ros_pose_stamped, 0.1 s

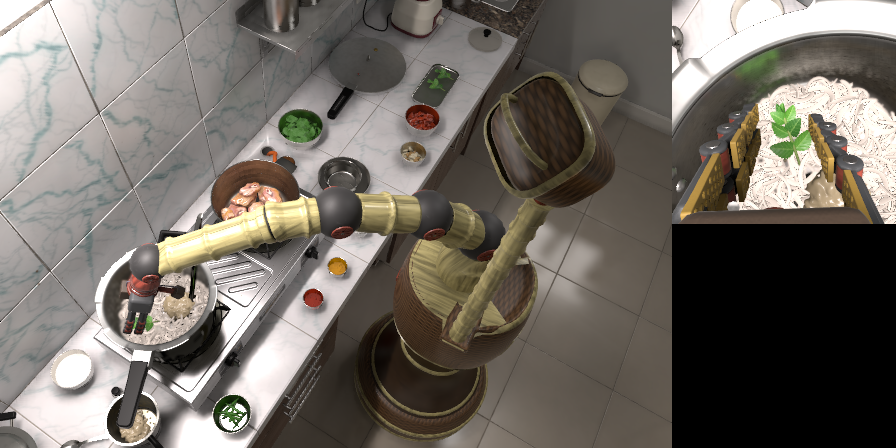R 710 581 243, 26 22 -94, 55 -84 -5, 48. Base. Camera 63 855 1618, 21 -48 -85, -88 -47 4
pose: {position: {x: 0.7098, y: 0.5811, z: 0.2427}, orientation: {x: -0.945, y: -0.277, z: -0.159, w: 0.072}}
gripper: {position: 0.0480}
base: {forward: 0.0000, left: 0.0000, turn_left: 0.000}

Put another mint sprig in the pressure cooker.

pose: {position: {x: 0.7102, y: 0.5808, z: 0.2929}, orientation: {x: -0.945, y: -0.277, z: -0.159, w: 0.072}}
base: {forward: 0.0002, left: 0.0001, turn_left: 0.000}
